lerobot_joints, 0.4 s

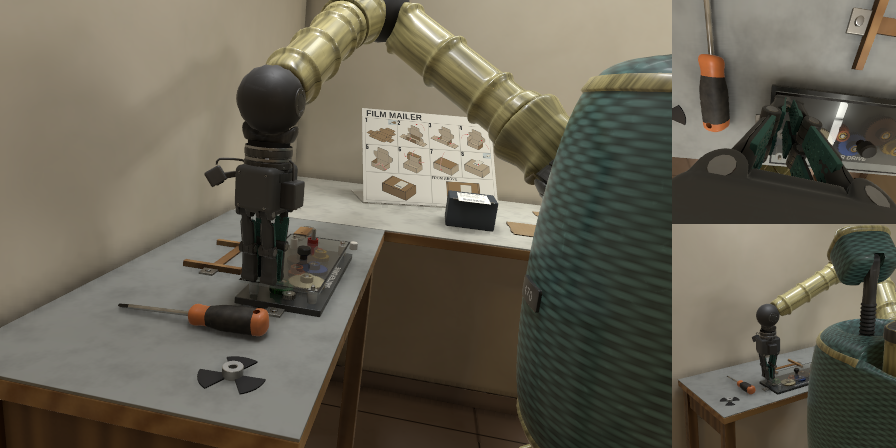R joints 129 34 57 127 -67 -66 -86, 548 -59 50, 0 0 -100, -27 -96 0, 8. Torso joints 449. Base. Camera 405 589 293, 7 -97 -25, -99 -9 9
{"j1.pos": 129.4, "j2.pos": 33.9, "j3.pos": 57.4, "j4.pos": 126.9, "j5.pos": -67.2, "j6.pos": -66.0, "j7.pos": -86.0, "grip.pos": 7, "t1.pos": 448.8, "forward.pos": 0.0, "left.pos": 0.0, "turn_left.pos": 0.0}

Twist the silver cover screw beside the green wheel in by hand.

{"j1.pos": 134.6, "j2.pos": 29.1, "j3.pos": 50.9, "j4.pos": 125.6, "j5.pos": -63.0, "j6.pos": -59.8, "j7.pos": -38.5, "grip.pos": 7, "t1.pos": 449.3, "forward.pos": 0.0, "left.pos": 0.0, "turn_left.pos": 0.0}
